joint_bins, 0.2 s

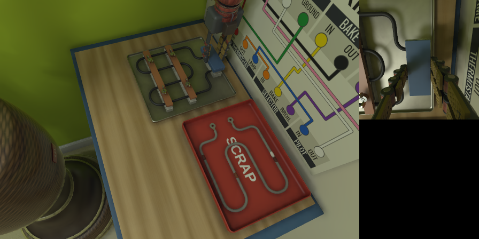R joints -12 45 21 56 0 57 97, 777 157 79, 1 0 -100, 100 9 1, 41. Torso joints 261. Camera 473 -305 651, 19 41 -89, 95 -30 7

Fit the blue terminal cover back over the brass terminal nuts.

128 129 128 128 128 127 128 60 128
